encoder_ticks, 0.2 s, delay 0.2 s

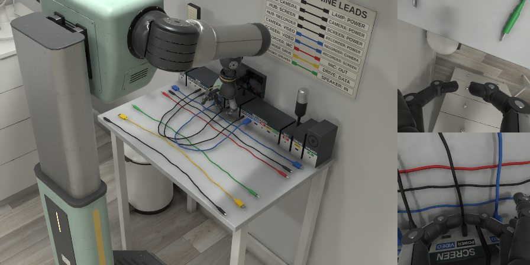R joints 74 2 -111 58 -57 0 61, 563 11 30, 1 10 -99, 6 99 10, 0, tips 0 -11 130, 23 82 143, 0 7 132, -23 83 143. L joints 68 60 -103 109 -69 -32 149, 408 372 61, 6 21 -98, -98 -18 -10, 14, tips 0 17 129, 23 -103 129, 0 -15 131, -23 -102 130. Torso joints 864. Base. Camera -669 -1021 1156, 58 54 -61, 70 -72 2
2886,2074,781,2703,1394,2049,2743,0,0,-11,130,23,82,143,0,7,132,-23,83,143,2816,2729,879,3285,1259,1688,3747,14,0,17,129,23,-103,129,0,-15,131,-23,-102,130,864,0,0,2048

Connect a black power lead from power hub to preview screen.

2886,2075,781,2705,1394,2048,2744,16,0,-18,130,23,103,129,0,15,131,-23,103,129,2816,2728,879,3284,1259,1689,3746,14,0,16,129,23,-103,129,0,-15,131,-23,-103,129,864,0,0,2048
